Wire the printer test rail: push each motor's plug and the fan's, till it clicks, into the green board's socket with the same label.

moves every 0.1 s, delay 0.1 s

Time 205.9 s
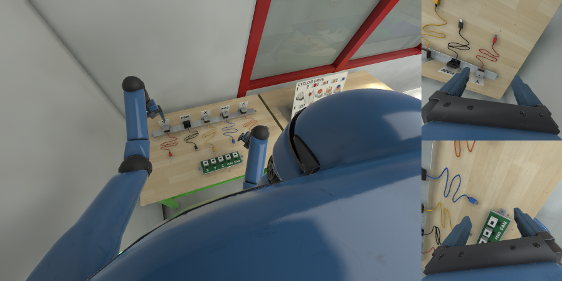C559 R553686355498596528576520438094e540651263 L425648367500600500413500451094e436615292

hold
R496499500501505501500 L496504497503499501500
R489499501504513503500 L489510492507499503500
R478499501507523507500 L483516481511498505500
R468498500510532512500 L478521470515497506500
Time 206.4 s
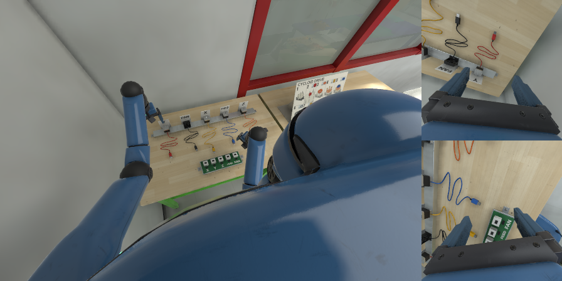C559 R550686355499595532566525429094e540651261 L422651364497600507413501450094e436619288

R464497498512536516500 L479522463516497507500
R464497496512536519500 L483520460515498507500
R465497494512534522500 L487518460513499507500
R465497492511531525500 L490517460512499507500
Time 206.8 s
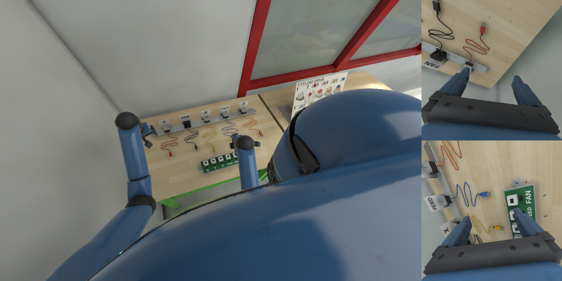C559 R534685355497587549512549413094e543649250 L414661349486594530415504448094e438639265

R466498489510529528500 L493516460511499507500
R466498486508526530500 L494515459510499507500
R467497484507523532500 L495514459510500507500
R468496481505521534500 L497514459510500507500
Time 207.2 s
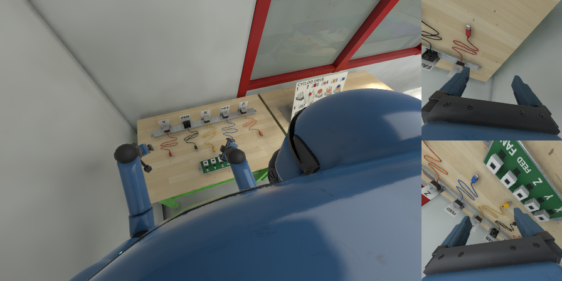C559 R519684349486576563454552428094e553644238 L410667330476586545415504448094e442650237

R470497479502518534500 L499514460509500506500
R473497478500515534500 L501514459509501506500
R475498478498512533500 L503514456510501507500
R481498481497508526500 L505515454511501508500
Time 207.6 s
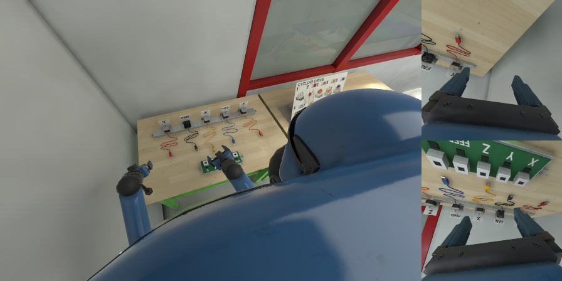C559 R506682340469563571418520446094e566639232 L410674312469576558414503449094e451651209

R489499488497504515500 L506515453511501508500
R495500494499502507500 L507514458510501508500
L507511467508501506500
R499500500 L505508478506501504500
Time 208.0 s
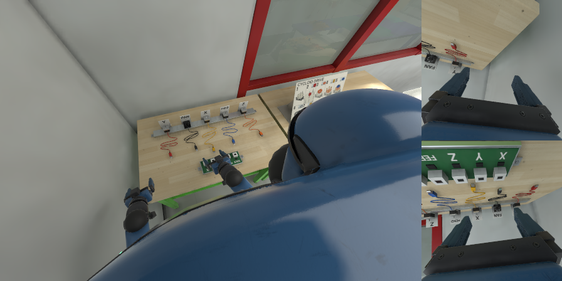C559 R502682336461557572412500452094e573636231 L413680292462562569413501451094e462641180

L503505488
L501502495501500501500
hold
hold
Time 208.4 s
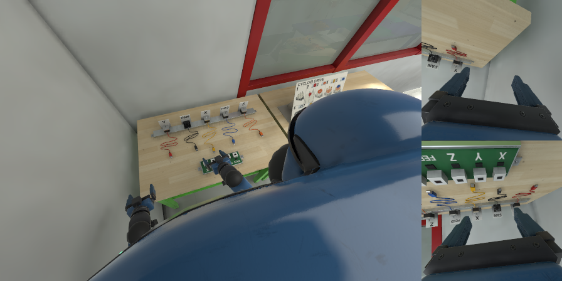C559 R502682336461557572413500452094e573635231 L414682287460558571413500451094e466635171

hold
hold
B499496502
B496488507
B494480511
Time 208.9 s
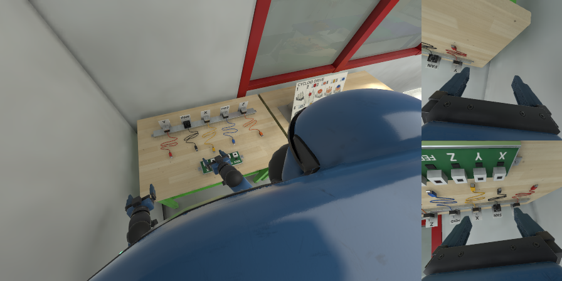C559 R502682336461557572413501452094e574635231 L415682287460558571413500451094e466636172

B492473515
L505498501500500501500 B491467519
L503499501 B489462521
B488459523
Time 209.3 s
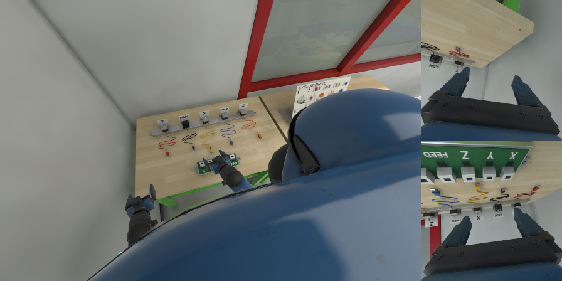C559 R502682336461557572413501452094e574635231 L415682287460558572413500451094e466636172

B488458524
B489458524
L500500500 B489460523
B490463521
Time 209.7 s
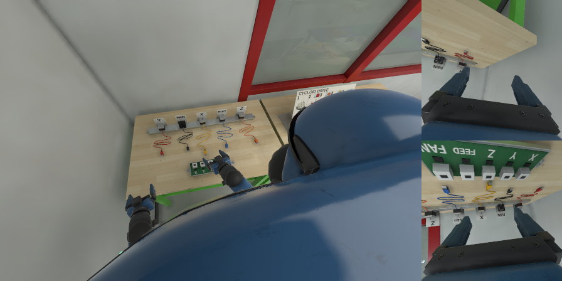C559 R502682336461557572413500452094e573635231 L414682287460557572413500451094e465636172

B491468518
B492474515
B494481511
R497499499500500500500 B497489506
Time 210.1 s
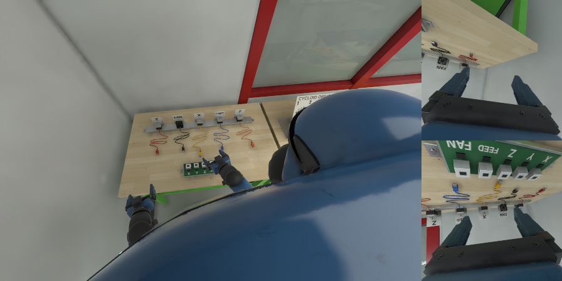C559 R501682336460557572413500452094e572635231 L414681287460557571413500451094e464635171

hold
hold
R498500500
hold
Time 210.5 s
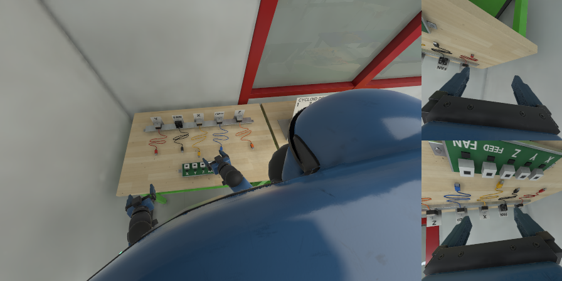C559 R502682336460557572413500451094e573635231 L414682287460557571413500451094e465635171

hold
hold
hold
hold
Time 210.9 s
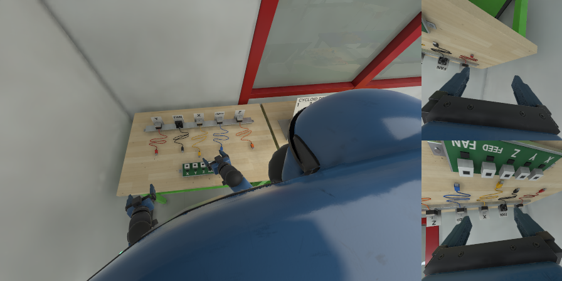C559 R502682336460557572413500452094e573635231 L414682287460557571413500451094e465636171

hold
R497502502496501499460
R495505506491503498460
R492509511485505496460
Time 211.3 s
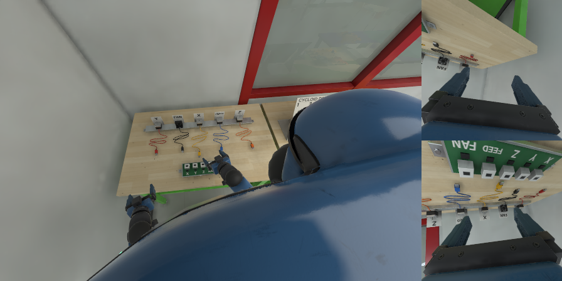C559 R502682336461559571412499452094e573636232 L414682287460558571413500451094e466636171

R488513514478507494460
R485515516475508493473
R484514516474508493500
R484513515473509493500
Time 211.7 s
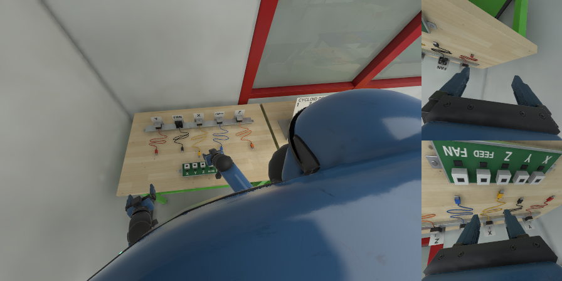C559 R496687342473580553408494462054e560646247 L414682287460557571413500451094e465636171

R485513514473509493500
R486512513474508493500
R486512513474508493500
R486513513473508493500
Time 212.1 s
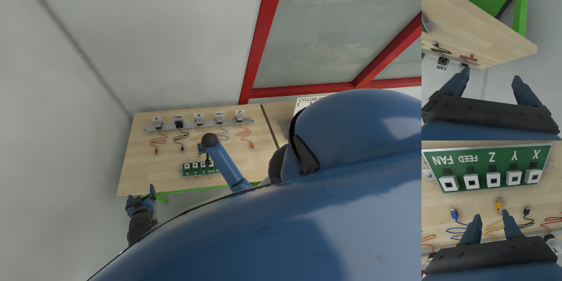C559 R490693348487597519403492478046e542652272 L414682287460558571413500451094e466635171

R486513512474508493500
R487514511475508494500
R488514509477508494500
R492510506484506496500
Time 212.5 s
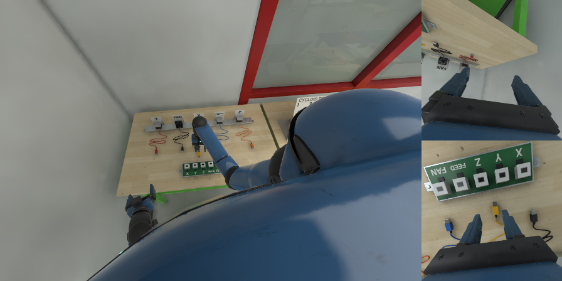C559 R483700354497598480400496493046e526647297 L414682287460558571413500451094e465635171

R496506503490503498500
R499503500
hold
R500500499500500500500
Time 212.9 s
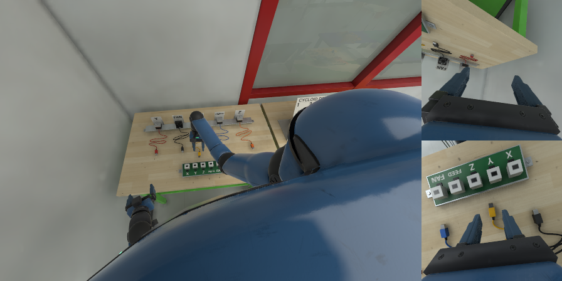C559 R481703355500593463400500499046e521642308 L414682287460558571413500451094e465635171

hold
R500500500
R500501500
R500505499497500500500
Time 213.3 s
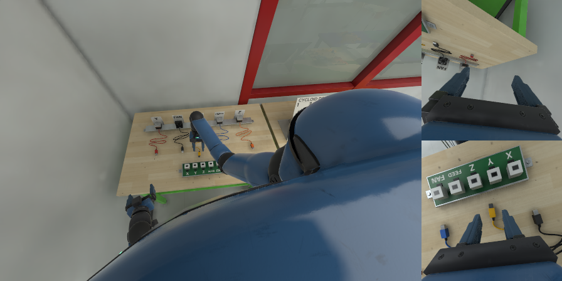C559 R481703355500593463400500499046e521642308 L414682287460558571413500451094e465635171

R500510498493500500486
R500513498490499500500
R500514499490499500500
R500513499492500500500
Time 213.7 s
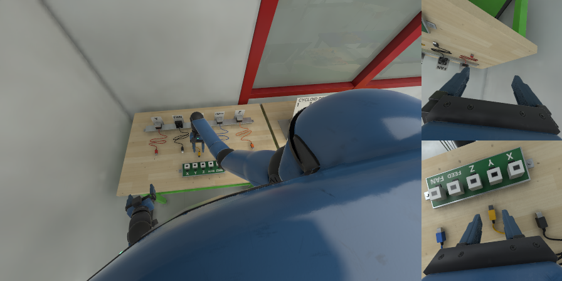C559 R481707355501589454400500499044e518639314 L414682287460557571413500451094e465636171

R500511499495500500500
R500509499497500500500
R500507499
R500505499
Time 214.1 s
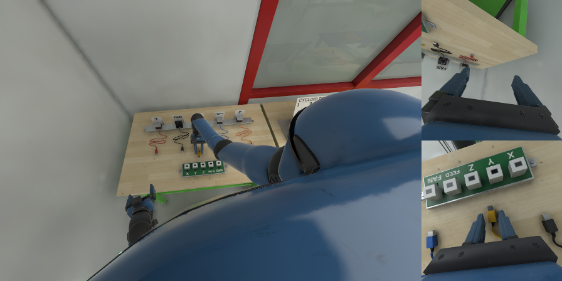C559 R481712354501584446400500498032e515633320 L414682287460558571413500451094e465635171

hold
hold
R500499501500500500468
hold
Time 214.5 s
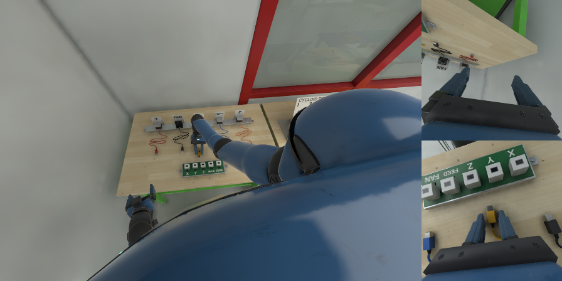C559 R481714354501584446400500498032e515633321 L414682287460558571413500451094e465635171

R500500500
hold
hold
hold
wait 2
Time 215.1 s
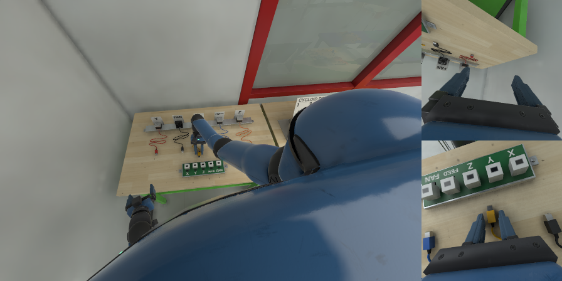C559 R481714354501584446400500498028e515633321 L414682287460558571413500451094e465636171

hold
hold
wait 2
R499495499505499500500
R498489498510499500500
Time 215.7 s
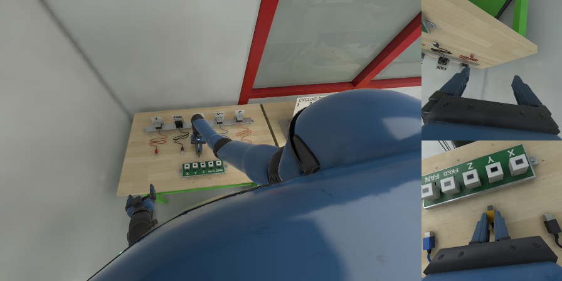C559 R481713354501585447400500498016e515633321 L414682287460558571413500451094e465636171

R497484495514499501500
R497481495517499501500
R496479493520499501500
R495477492523499501500
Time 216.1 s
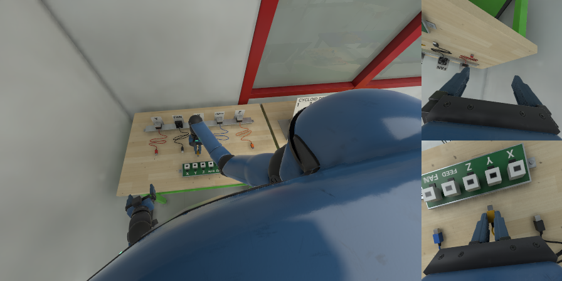C559 R479706353500595468400499497016e521642306 L414682287460558571413500451094e465636171

R493476489525499501500
R490478486526499502500
R487482484526499502500
R485486482527499502500
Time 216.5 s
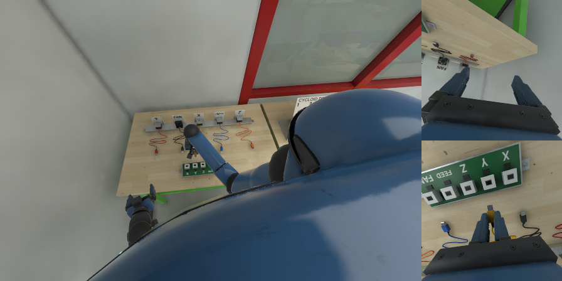C559 R475696347498600506400499495016e529649287 L414682287460558571413500451094e465635171

R484490480527499502500
R484494479526499502500
R484497479526498502500
R484500479527498501500
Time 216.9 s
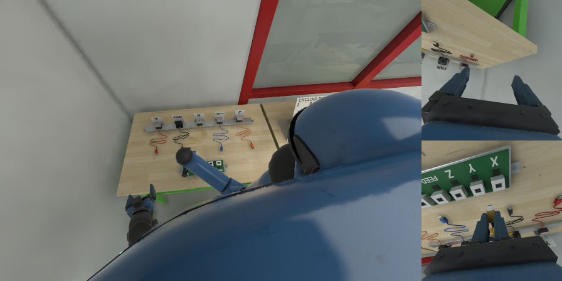C559 R468692339496589546400499493016e539652274 L414682287460557571413500451094e465636171

R486504480526499502500
R490510484525499502500
R495513490522498501500
R498511495516498501500
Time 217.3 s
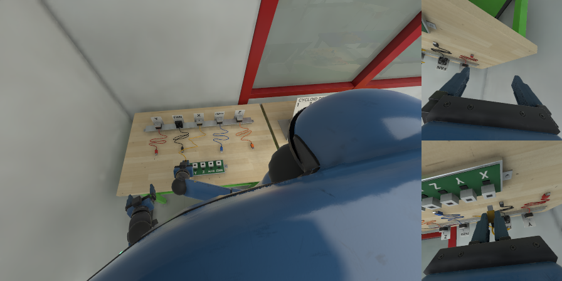C559 R463695330493564576400500491016e546652271 L414682287460558571413500451094e465636171

R500507497509499501500
R500503499
hold
hold
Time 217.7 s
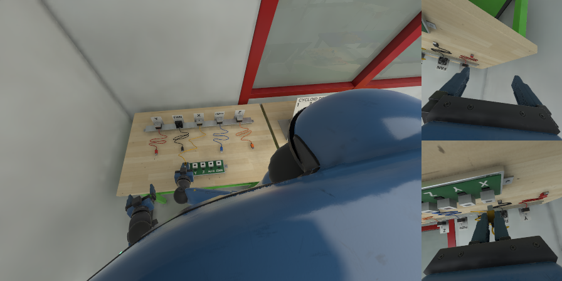C559 R463698329491554583401500489016e546652272 L414682287460558571413500451094e465636171

hold
R501503500
R501506500499500500500
R501507500
R500507500
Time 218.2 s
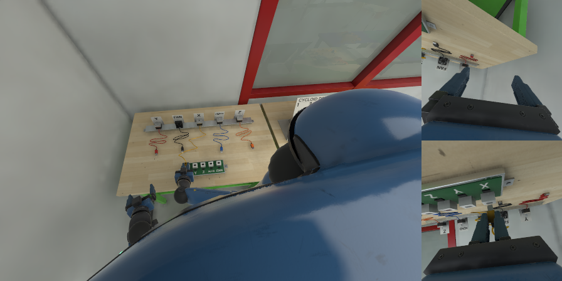C559 R463699329491555583401500489016e546652272 L414682287460558571413500451094e465636171

R500508500
R500509499
R500511499
R500511499
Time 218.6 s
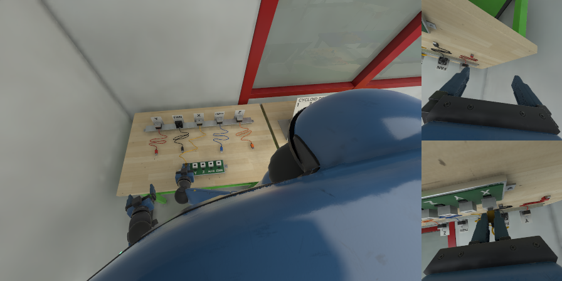C559 R463702330491554583401500489016e545652272 L414682287460557571413500451094e465636171

R501511500
R501506500497500500500
R501503500
R500499500
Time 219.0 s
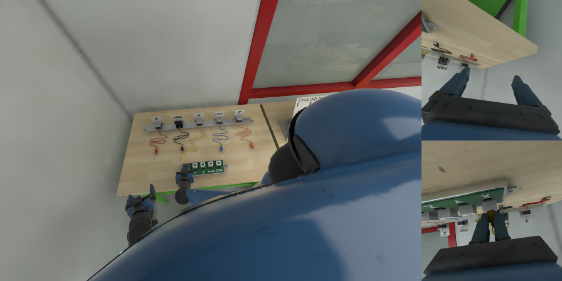C559 R463704330491554584401500489016e545652272 L414682287460557572413500451094e465636172

R500498500
hold
hold
R500498499501500500516
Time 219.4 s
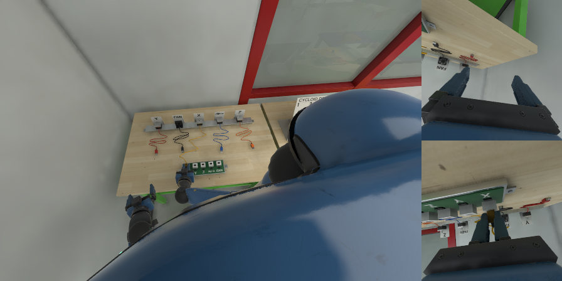C559 R463703329491556582401500489016e546652271 L414682287460558571413500451094e466635171

hold
hold
hold
hold
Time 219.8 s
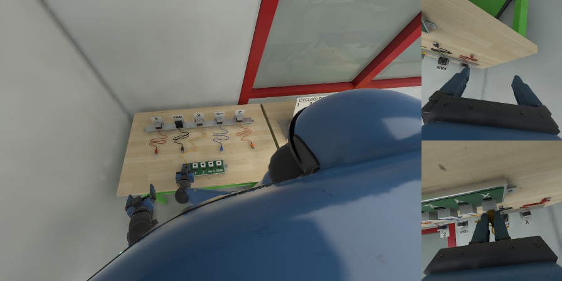C559 R463703329491556583401500489018e546652271 L414682287460558571413500451094e466635171

hold
R501500499499500500500
R501494492496500500500
R502486485492501499500
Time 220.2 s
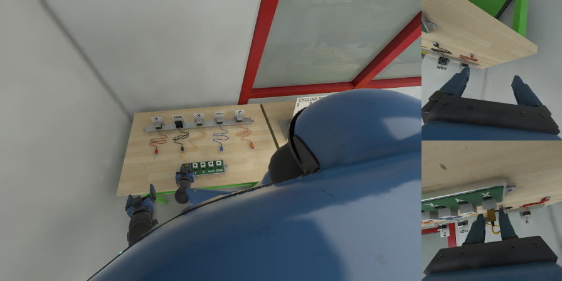C559 R463703329491556582401500489032e546652272 L414682287460557571413500451094e465635171

R505477488489501499500
R510471496487501499500
R520474509485502499500
R529481521483502499514
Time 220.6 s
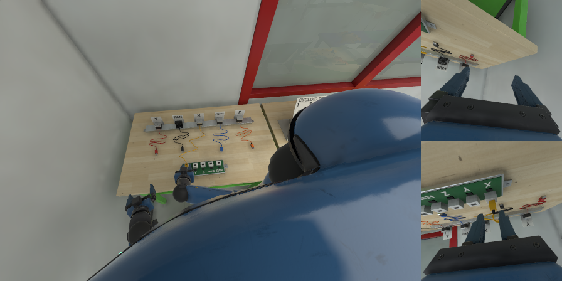C559 R466693325493568573400499490032e549651271 L414682287460557572413500451094e465636171

R534491528482501499500
R536499530482501499500
R537502530483502499500
R537501530483502499500
